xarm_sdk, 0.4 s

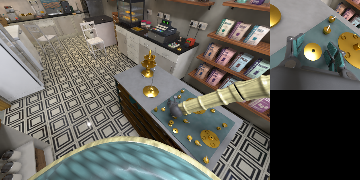R 742 -89 900, 78 1 -62, 1 -100 0, 74. Base. Camera 123 30 1646, 62 26 -74, 39 -92 0
arm.set_servo_cartesian([742.4, -89.4, 899.9, 179.7, -51.7, 0.7])
arm.set_gripper_position(562)
base.move(0.0, 0.0, 0.0)

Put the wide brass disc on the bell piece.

arm.set_servo_cartesian([742.4, -89.2, 899.7, 180.0, -52.0, 0.5])
arm.set_gripper_position(258)
base.move(-0.1, 0.0, 0.0)
